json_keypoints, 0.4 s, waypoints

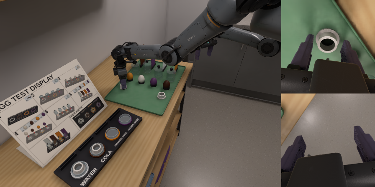R 523 -148 92, 0 0 -100, 0 -100 0, 94. L 571 432 33, 0 0 -100, 98 -19 0, 54. Base. Camera -299 709 680, 71 -32 -63, -44 -89 -4
{"right": {"points": [522.8, -147.7, 211.7, 522.8, -90.7, 91.7, 522.8, -204.7, 91.7]}, "left": {"points": [571.7, 431.2, 153.3, 607.7, 424.6, 33.2, 534.9, 438.4, 33.5]}, "base": [0.0, 0.0, 0.000]}

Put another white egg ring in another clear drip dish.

{"right": {"points": [522.8, -147.9, 211.7, 522.8, -90.9, 91.7, 522.8, -204.9, 91.7]}, "left": {"points": [571.3, 431.3, 153.4, 596.1, 427.0, 33.3, 546.0, 436.4, 33.4]}, "base": [0.2, 0.1, 0.000]}
